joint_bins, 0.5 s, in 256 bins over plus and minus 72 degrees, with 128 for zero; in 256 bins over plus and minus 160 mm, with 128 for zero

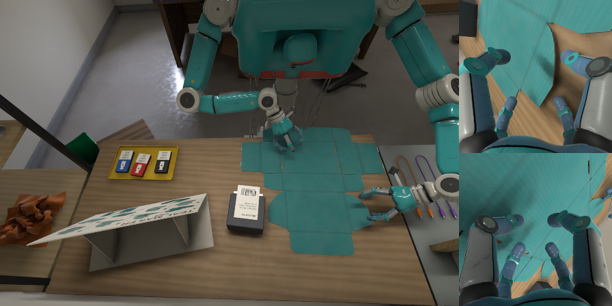R joints 40 29 -72 122 17 -69 86, 344 8 47, 43 49 -76, 87 1 50, 43, tips 0 -28 123, 29 0 123, 0 28 123, -29 0 123. L joints 51 39 -48 45 115 -71 -28, 573 248 43, 6 -74 -67, -92 22 -33, 81, tips 0 47 123, 47 0 123, 0 -47 123, -46 0 123. Torso joints 478. Base. Camera 848 -140 810, -51 -11 -85, -8 99 -7

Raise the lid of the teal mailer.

112 124 128 128 100 133 140 89 128 128 128 128 128 128 128 128 128 128 128 128 128 128 128 128 128 128 128 163 128 128 128 128 128 128 128 128 128 128 128 128 128 128 128 128
